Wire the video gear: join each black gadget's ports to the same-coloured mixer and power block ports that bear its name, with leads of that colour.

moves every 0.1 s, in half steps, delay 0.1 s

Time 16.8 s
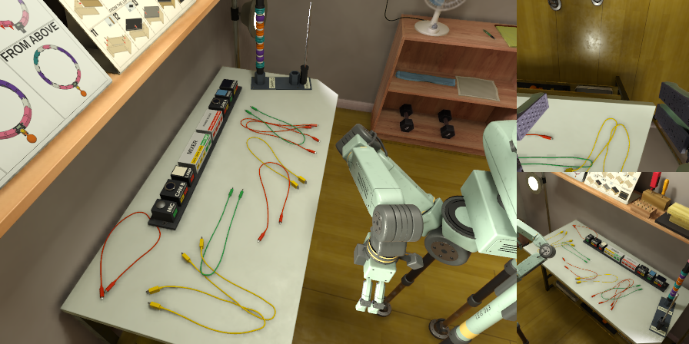C547 R566683335500600500480500402120e573652419

hold
B502498500
B507494498
B515488496
B522482494
B530476493
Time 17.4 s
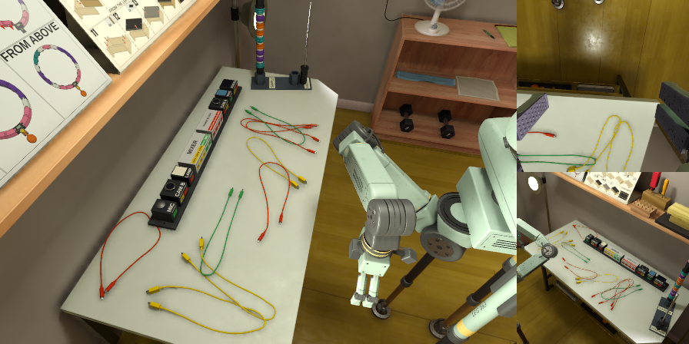C547 R561683341500600500479500402120e569652426

B535471492
B541466491
B545462489
B549459488
B551457487
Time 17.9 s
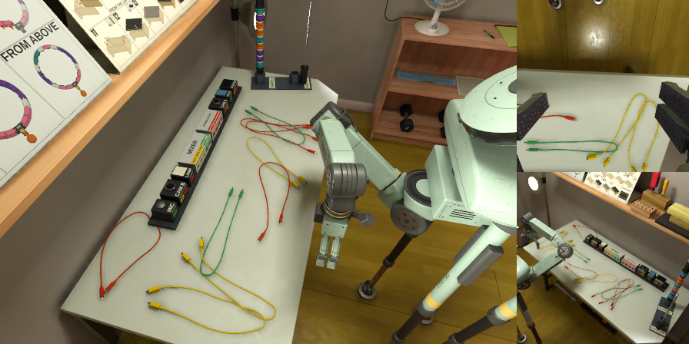C547 R545683364500600500476500403120e558652446

B552456488
B553456487
B552457488
B549459488
B547461489
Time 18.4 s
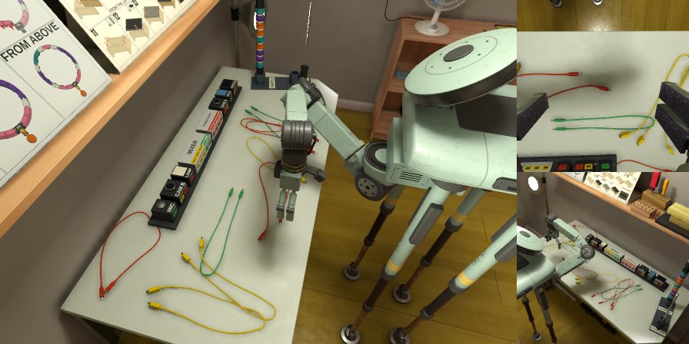C547 R524683399500600500472500404120e540652479

B543464489
B538468491
B531474492
B524480494
B518485496
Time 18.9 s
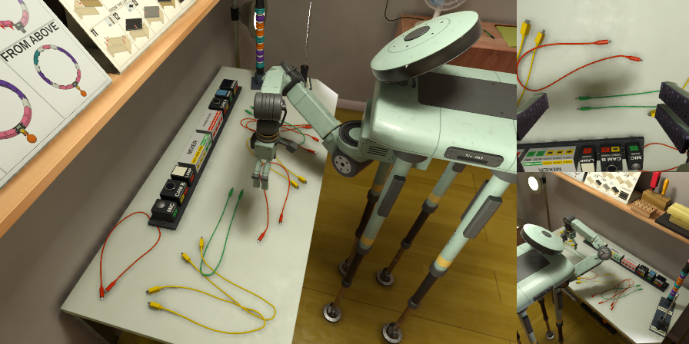C547 R509683425500600500469500405120e527652507

B511491498
hold
hold
hold
hold
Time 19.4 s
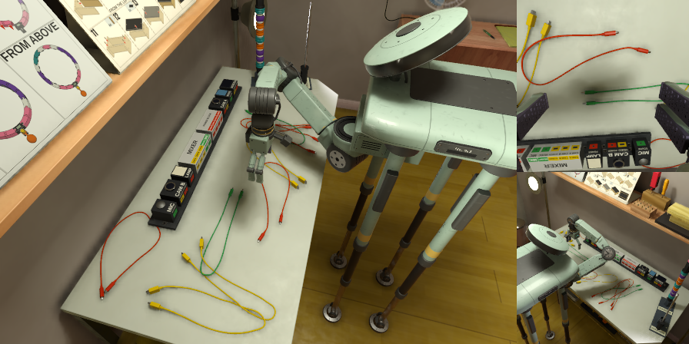C547 R507683430500600500468500405120e524652513

hold
R503496484490506495460
R505490463477514488460
R505474437456524479460
R504456415440536471460
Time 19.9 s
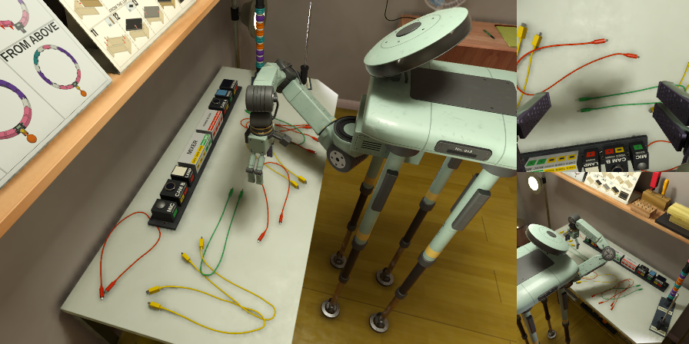C547 R507681425505599489462492408113e524653513

R489424409427548461460
R469398416422554456460
R445376436420558454460e502552528
R429364457422558454460e508544527
R413360485426556455460e512540527
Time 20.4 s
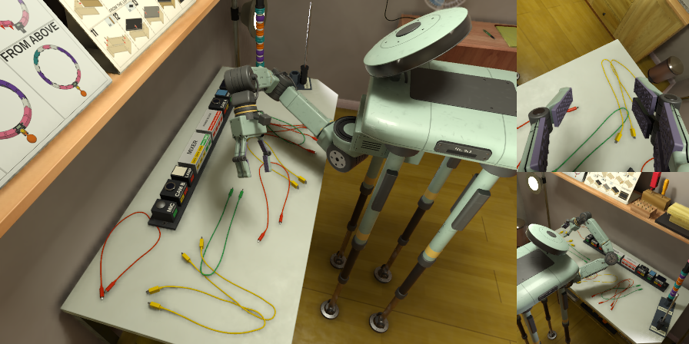C547 R498654404514561422416466458064e522667519

R406362507433550457466e512536525
R400368532435548459500
R399376548439544463500
R399388566441542464500
R400394580443540466500
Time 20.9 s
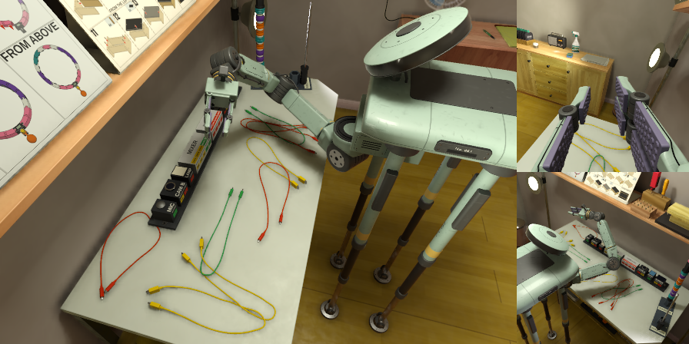C547 R475623410492514401401487506030e524673524

R403404594443538468500
R406412604445536468500
R408424613446534470500
R413430623448532470500
R420442631448532472500
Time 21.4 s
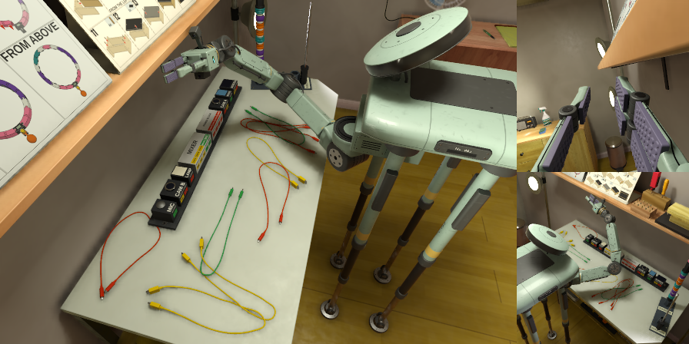C547 R452601434461475412409524534030e530676529

R401446672443530468500
R495504510498498500500 B500500500
hold
hold
hold
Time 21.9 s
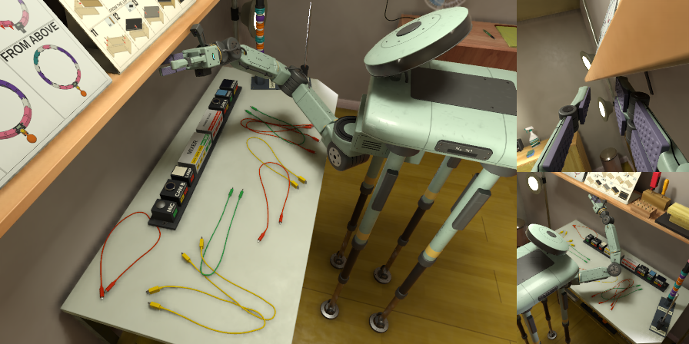C547 R450600437451471418414530541030e537671532

R496504500500492498497
R496504500500494498497
R498504498500494498497
R500504498
R502508496500494496503
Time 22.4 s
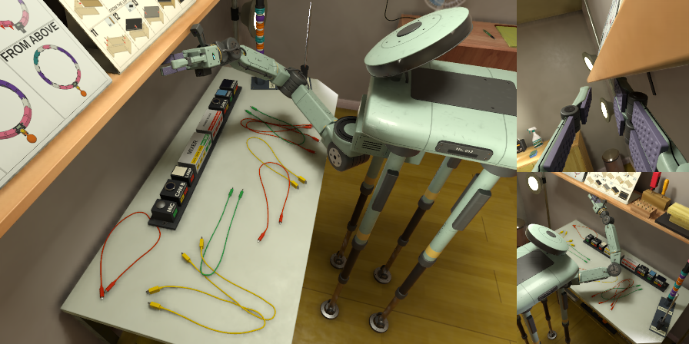C547 R450599437452471417413531540027e537672532

R507522489497492492500
R515544483495490488500
R532572475488486479500
R544592477479484467500
R548596496464488453500
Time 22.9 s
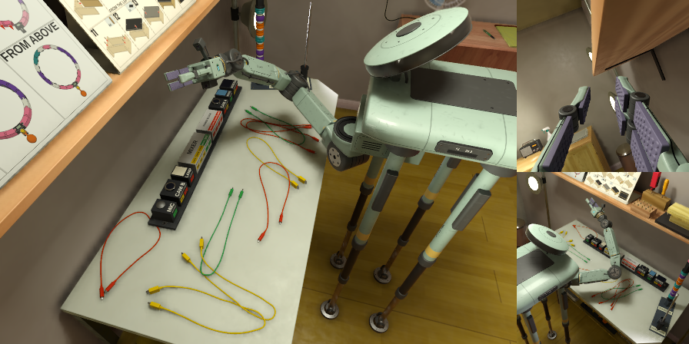C547 R455610433454471416415543531030e538677534

R538582527452496444500
R513552569442510444500
R486526603438522449500
R466508627440530456500
R460502635447534462500
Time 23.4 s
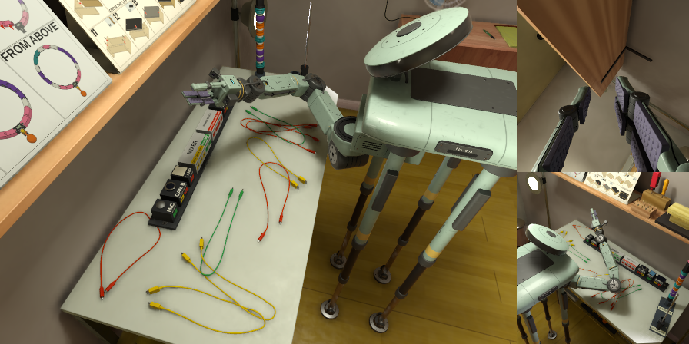C547 R459625449434459437446584502030e558686543

R458502638451536468500
R461502641456538471500
R467508641460536475500
R473512644460538475500
R481518642460536477500
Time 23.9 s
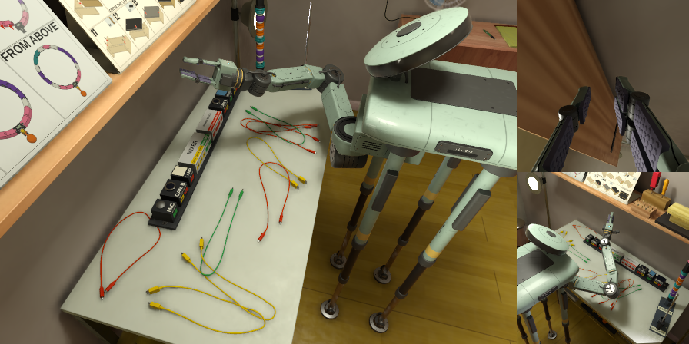C547 R449627485409463480467592478030e576678545

R489524639462536479500e545454489
R495532643462538477500e545452487
R502536636462538477500e539450483
R511542638462538477500e537456483
R518550633462536477500e533458481
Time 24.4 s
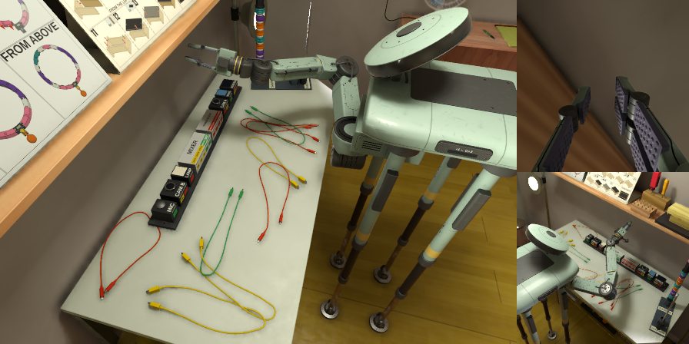C547 R448635522404482521474586456030e587667542

R526558632460538477500e525476488
R532564624460538477500e514496497
R539576619458538475500e512496497
R547580611458536475500e512494497
R556588604458538473500e504512504
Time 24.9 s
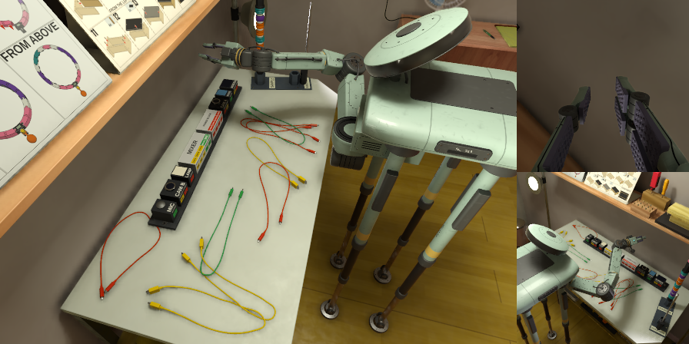C547 R456652555416515552472572436030e594663540

R559596594456536471500e498516506
R562604581454536469500e498506502
R570604571454536469500e498498500
R573608559451536468500e494500500
R574614548449536468500e486504503
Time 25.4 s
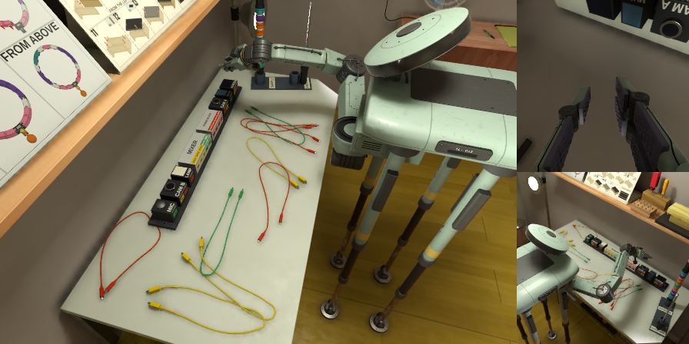C547 R473677577444557561465550421030e595665541

R575618536445536466500e480510506
R578622526441538464500
R571622513437538463500
R562622503435538465500e447532514
R544602499440534471500e446524508
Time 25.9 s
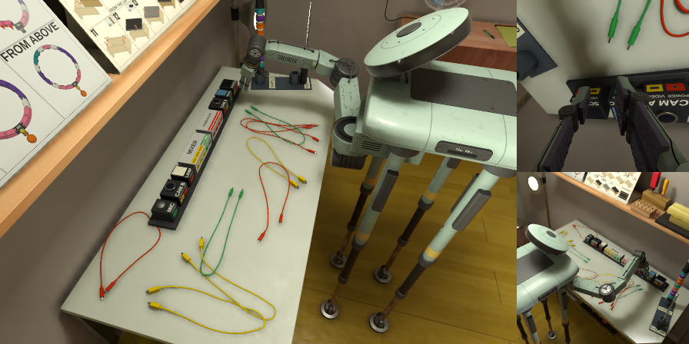C547 R492708584484593532448520417030e589669543

R526576498450530480500e448522506
R512550497465522487500e456524505
R504530498479514492500
R502514498
hold
